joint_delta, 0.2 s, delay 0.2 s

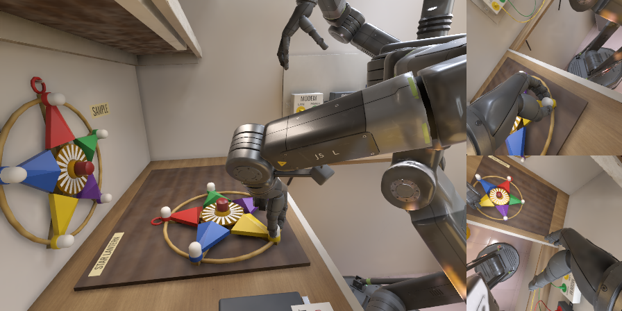R joints 125 -10 -70 76 -72 104 -119, 269 154 1272, -33 -24 -91, 78 48 -40, 96, tips 15 -12 123, 21 106 124, 4 106 125, -13 107 122, -28 104 102. L joints 85 127 -107 114 124 -67 -95, 130 480 909, 0 0 -100, -40 92 1, 16, tips 15 -31 125, 24 -61 125, 6 -63 125, -10 -43 56, -22 -42 51. Torso joints 323. Base. Camera -116 823 1211, 69 -65 -31, -69 -72 -4

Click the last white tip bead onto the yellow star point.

R500500500499500500500500 L499500501501500500501486t501485496i499507498m500507497r499500500l501501501 B500500500
